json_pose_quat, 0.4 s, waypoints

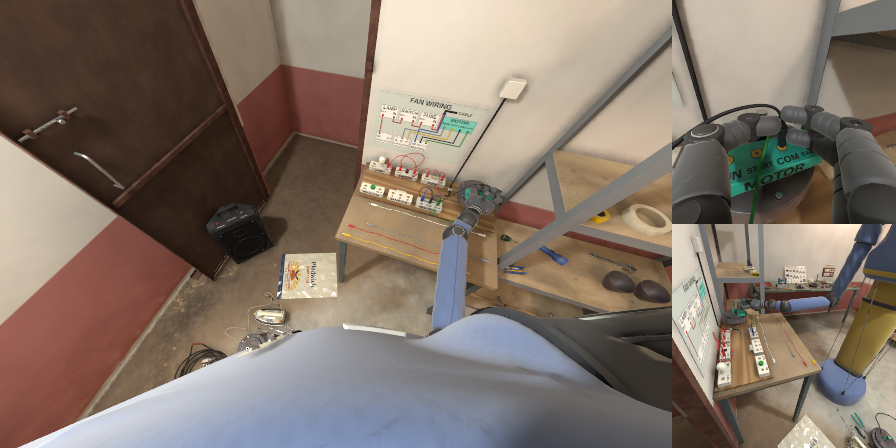R 753 -782 938, 66 -75 -10, -75 -66 2, 1, tips 0 -15 158, 15 5 159, -15 13 159. Base. Camera 123 -12 1735, 53 -4 -84, -8 -100 0
{"arm": {"position": [0.753, -0.782, 0.938], "rotation": [0.284, 0.678, -0.299, 0.609], "gripper": 0.001, "thumb": [0.000, -0.015, 0.158], "index": [0.015, 0.005, 0.159], "middle": [-0.015, 0.013, 0.159]}, "base": [0.000, 0.000, 0.000]}

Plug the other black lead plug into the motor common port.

{"arm": {"position": [0.752, -0.781, 0.922], "rotation": [0.285, 0.681, -0.295, 0.607], "gripper": 0.000, "thumb": [0.000, 0.000, 0.149], "index": [0.015, -0.006, 0.153], "middle": [-0.015, 0.000, 0.153]}}
